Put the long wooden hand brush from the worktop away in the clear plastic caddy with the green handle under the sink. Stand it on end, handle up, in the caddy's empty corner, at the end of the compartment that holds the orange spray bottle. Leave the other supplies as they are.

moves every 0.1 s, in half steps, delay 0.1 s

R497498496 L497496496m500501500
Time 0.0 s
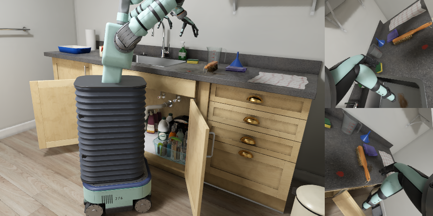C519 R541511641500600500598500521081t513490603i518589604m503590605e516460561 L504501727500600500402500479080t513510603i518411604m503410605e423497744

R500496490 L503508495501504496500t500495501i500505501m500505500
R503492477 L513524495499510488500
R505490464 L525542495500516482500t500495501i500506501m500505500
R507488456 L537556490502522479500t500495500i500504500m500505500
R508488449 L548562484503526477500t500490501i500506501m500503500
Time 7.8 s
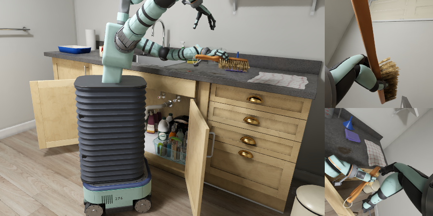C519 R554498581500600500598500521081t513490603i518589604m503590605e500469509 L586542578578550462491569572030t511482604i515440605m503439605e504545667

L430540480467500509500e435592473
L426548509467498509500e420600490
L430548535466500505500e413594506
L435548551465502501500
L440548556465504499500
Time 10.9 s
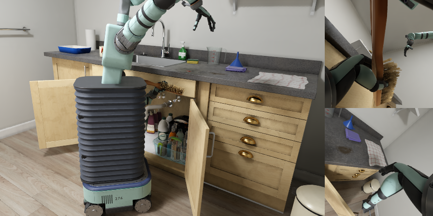C519 R554500581500600500598500521081t513490603i518589604m503590605e501472510 L507597644568480429476585453029t512482604i517440605m503440605e421591697

R500550500e516556497 L500550500500500500500e505548503
R496540499e514552497 L498542500t503466487i501523493m500510497e503544505
R494532499e514548499 L496534501e501542506
R494530499e514548499 L496530501e501542506
R494522499e512546499 L498522500500500498500e500542510
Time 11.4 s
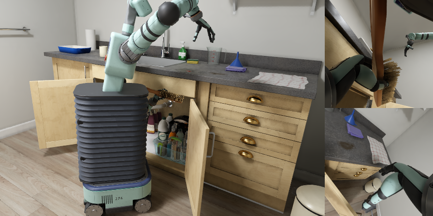C519 R555515582499600500598501521081t513490603i518589604m503590605e505487508 L508611644568480429475585453030t513483604i518440605m503440605e422604698

R492504500500500498500e507530503 L500506500i498521493m500512496e500528508
L500496500502500498500
R494492499
hold
hold
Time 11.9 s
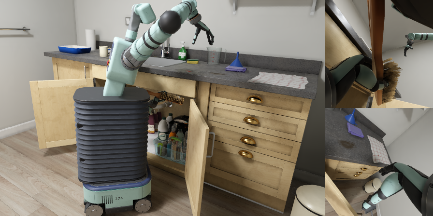C519 R554518581500600500598500521081t513490603i518589604m503590605e506493508 L508614644568480429476585453030t513483604i518440605m503440606e421610700

L498512519493496504500
L496526540488494509500
L493536555485490515500
L491542565481486518500
L488546568479484519500
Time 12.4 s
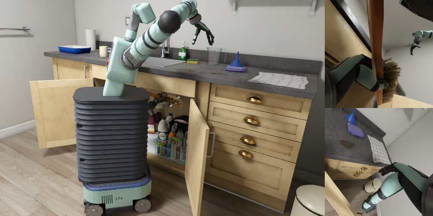C519 R554518581500600500598500521081t513490603i518589604m503590605e507493508 L507620652572479434473579446030t513483604i518440605m502440606e419609699

L485546566477484519500
R498498500 L483546563477484519500
L480546559479482519500
L476544558479482519500
L473544557479480517500
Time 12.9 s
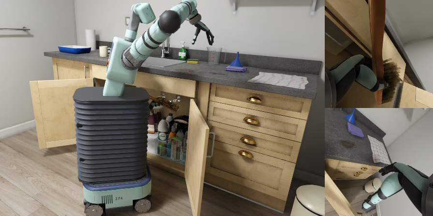C519 R554518581500600500598500521081t513490603i518589604m503590605e507493508 L504632669583481448470563429030t513483604i518440605m502440606e413608698

L473544555479480517500
L474542552481480516500
L478534541484484514500
L483522526489488508500
L490510512495494505500
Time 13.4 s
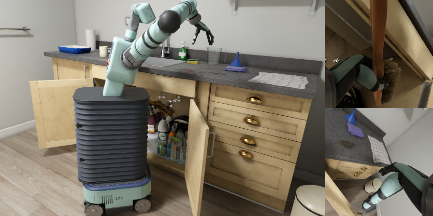C519 R554518581500600500598500521081t513490603i518589604m503590605e507493508 L497645686594487468476543413030t513483604i518440605m502439606e409607696

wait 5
L500496500
hold
L500498500
hold
hold
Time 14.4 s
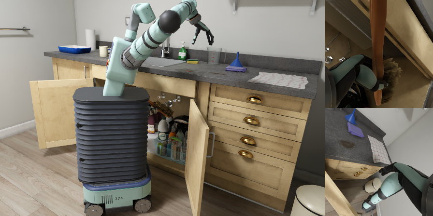C519 R554518581500600500598500521081t513490603i518589604m503590605e507493508 L496647687595489470477540411030t513483604i518440605m502439606e408607695

hold
R500508500e511516502 L498506500e502508498
R502524502e523540501 L498522498e499522494
R504538501500500502500e531562502 L498536498500500502500e497536495
R504548499e533570501 L498544500e499544496
R502550500e531570500 L498548500e505546495
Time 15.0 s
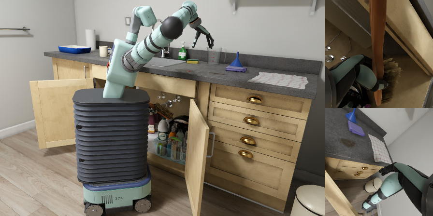C519 R555522582500600500598500521081t513490603i518589604m503590605e511501508 L496651687595489470477540411030t513483604i518440605m502439606e408611694

R498542500e527562502 L498542498e503544495
R496536501498500500500e526556505 L498536498e500542498
R496538501e526558505 L498538500e500542500
R498538500e528562504 L498538500e500542502
R498534500e526560505 L498534500i499522492m501512495e498540502
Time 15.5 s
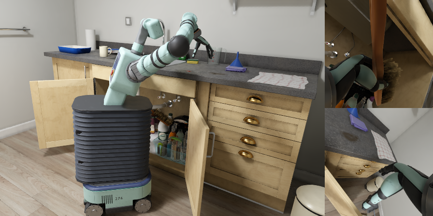C519 R556536582499600499598501521081t513490603i518589604m503590605e518519508 L495664687595490470477540411030t513483604i518440605m502439606e409624693

R496534499e526558505 L500534500e498540502
R496534499e528560504 L500536500e500542502
R496534499e528560506 L500536500e500542502
R494528499500500500500e528558508 L500530502500500498500e498540502
R492516500502500498500e529552512 L500520502e495534503
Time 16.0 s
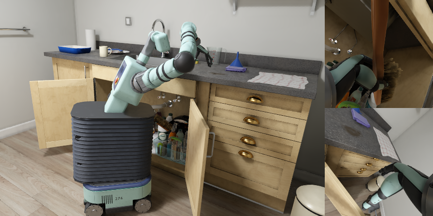C519 R556548581499600499598501521081t513490603i518589604m503590605e525536510 L495677687595490470477540411030t512483604i519441605m503439605e408635694

R490502500e518530508 L502506500499500496500e496520501
R490494500 L500496500
hold
hold
R502502500
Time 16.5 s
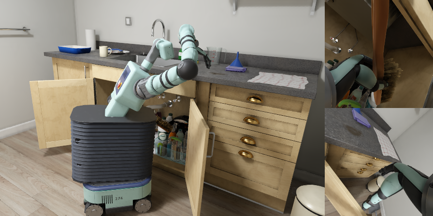C519 R554550581500600500598500521081t513490603i518589604m503590605e529542511 L496679687595488470477540411030t512483604i519441605m503439605e407640694

hold
L497498507496496501500
L493498516491492504500
L487500523485486505500
L484502532479482508500
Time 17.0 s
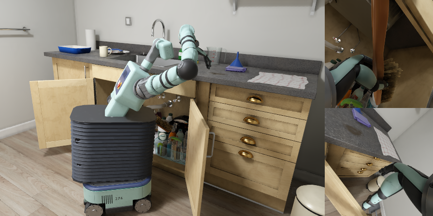C519 R554550581500600500598500521081t513490603i518589604m503590605e529543511 L496679689596488473479538410030t512483604i519441605m503439605e406639694

L483502536475480509500
L483502536475478509500
L483504536476478511500
L483504536476478511500
L483506536476476511500
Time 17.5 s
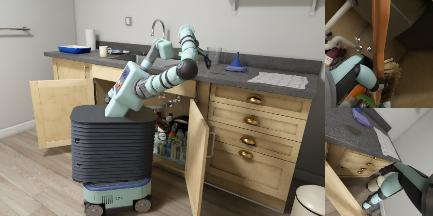C519 R554550581500600500598500521081t513490603i518589604m503590605e529543511 L491681700600494495495514401030t512482604i519441605m503439605e401635691

L487506535476476511500
L487508535476478513500
L487510535479478515500
L489512535481478516500
L491512533479478517500
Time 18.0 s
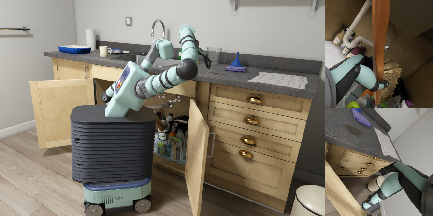C519 R554550581500600500598500521081t513490603i518589604m503590605e529543511 L488684710599506514515494401030t512482604i519441605m503439605e397631688

L491514533481478518500t506467487m501513495
L493516532484478520500
L496518529484478522500
L500520529487480525500
L501520526487482527500
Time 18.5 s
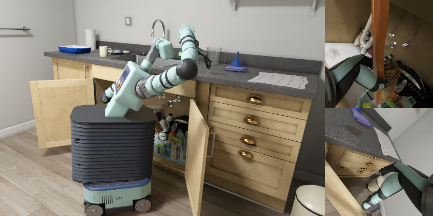C519 R554550581500600500598500521081t513490603i518589604m503590605e529543511 L485690720589530533540481410030t513483604i519441605m504439605e397632683

L505520522489482527500
L510518520492484528500e533532499
L514516518492486530500e538534516
L519512514492488530500e541534518
L521506514493490526500
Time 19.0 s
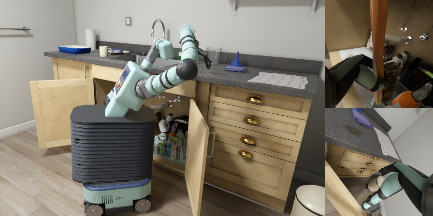C519 R554550581500600500598500521081t513490603i518589604m503590605e529543511 L487696727574553542557485419030t513483604i519441605m504439605e404639682

L521502512496492519500
L518502506497494513500e532522507
L511498504498496509500e521512514
hold
hold
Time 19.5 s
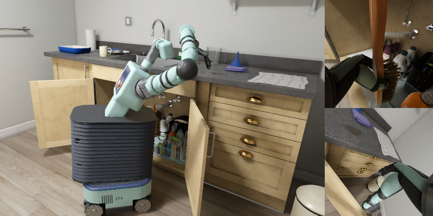C519 R554550581500600500598500521081t513490603i518589604m503590605e529543511 L492699730558569544566493425030t514483604i519441605m504439605e413646684

hold
L517500523
L538504545
L552508554498500500500
L557514555
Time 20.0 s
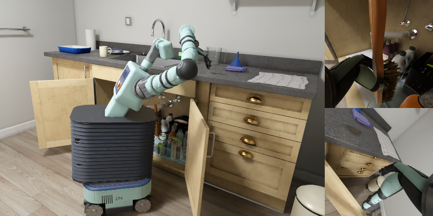C519 R554550581500600500598500521081t513490603i518589604m503590605e529543511 L495699733557569544566493425030t514483604i519441605m504439605e417648688

L553526548
L545540538
L529556522498500500500
L516568509
L508574500
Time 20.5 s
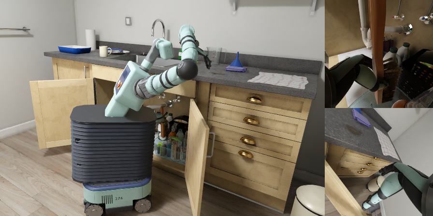C519 R554550581500600500598500521081t513490603i518589604m503590605e528543511 L509711747557570543566493425030t514483604i519441605m504439605e433653696

L504572497
L501564496
L501554496
L501542496
L499530494
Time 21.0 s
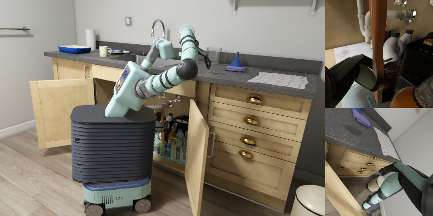C519 R554550581500600500598500521081t513490603i518589604m503590605e528543511 L511730747557570543566492425030t514483604i519441605m504439605e444656695

L497514496
L498502498500500500500
hold
hold
hold
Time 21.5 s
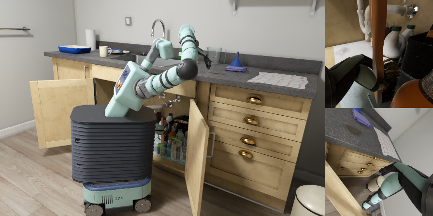C519 R554550581500600500598500521081t513490603i518589604m503590605e528542511 L511735746557570543566492425030t514483604i519441605m504439605e448657694

L500500500
L500504500498500500500
L502506500
L500506500
L500508500
L500508500
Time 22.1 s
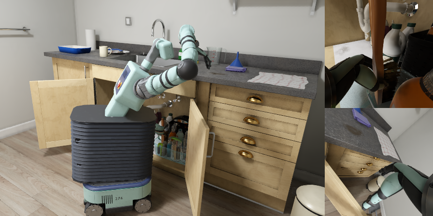C519 R554550581500600500598500521081t513490603i518589604m503590605e528543511 L511737746557571542566492425030t514483604i519441605m504439605e449657695

L498506498
L500496500
L500494500
hold
hold
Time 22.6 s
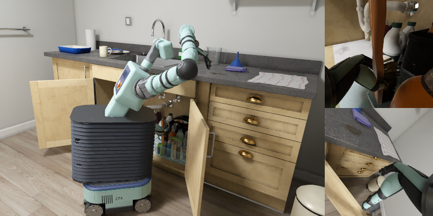C519 R554551581500600500598500521081t513490603i518589604m503590605e529543511 L511738746557571542566492425030t514483604i519441605m504440605e450657694

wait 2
Lt501477494i498515496m500508498
Lt500494499i499504499m500502499
Lt500501500i500499500m500499500
L498498500t500501500i501499500m500499500
Lt501501500i501498500m500498500
Lt500501500i501498500m500497500
Lt500506499i500494500m500493500
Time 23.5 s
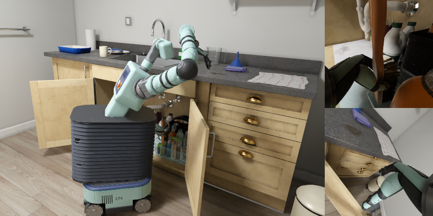C519 R554550581500600500598500521081t513490603i518589604m503590605e528543511 L511738746557571542566492425035t514486605i519438605m504438605e450657694

Lt499508500i499492500m500492500
Lt499505500m500495500
hold
L500494498
L498484498t500499500m499500500
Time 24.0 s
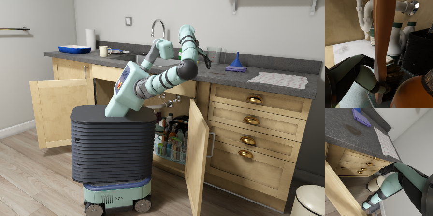C519 R554550581500600500598500521081t513490603i518589604m503590605e528543511 L511738746557571542566492425049t513493604i518430605m504430605e450657694

L496470499
L491452496
L483440489
L469432478
L454430467
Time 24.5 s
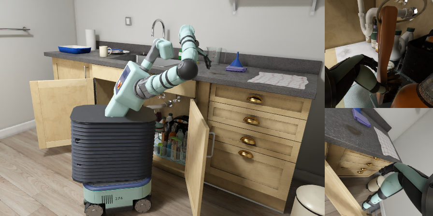C519 R554550581500600500598500521081t513490603i518589604m503590605e528542511 L509729744557571542566492425049t513492604i518430605m503430605e441656693

L442436457
L434444450
L430452449
L430464449e432466486
L442476459e448468507
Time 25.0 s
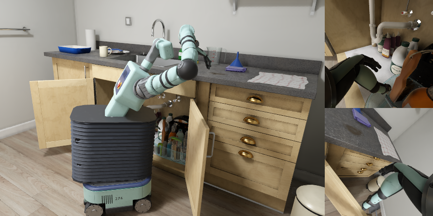C519 R554550581500600500598500521081t513490603i518589604m503590605e529543511 L493712732557571542566492425049t513492604i518430605m503430605e419649685

L459486472e467478501
L479494486e487490497
hold
hold
hold
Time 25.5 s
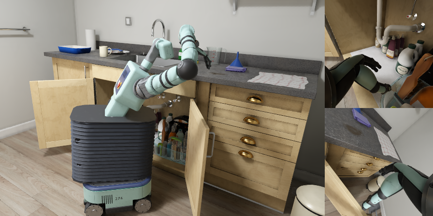C519 R554550581500600500598500521081t513490603i518589604m503590605e528542511 L484709726557571542566492425049t513492604i518430605m503430605e410644685

hold
hold
hold
hold
hold
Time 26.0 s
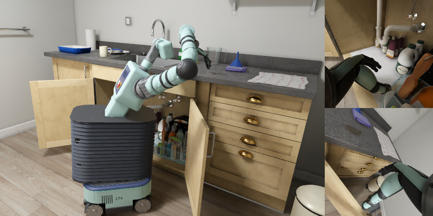C519 R554550581500600500598500521081t513490603i518589604m503590605e528542511 L484709726557571542566492425049t513492604i518430605m503430605e410644685

hold
hold
hold
hold
hold
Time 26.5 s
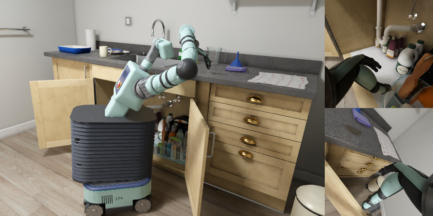C519 R554550581500600500598500521081t513490603i518589604m503590605e528542511 L484709726557571542566492425049t513492604i518430605m503430605e410644685

done
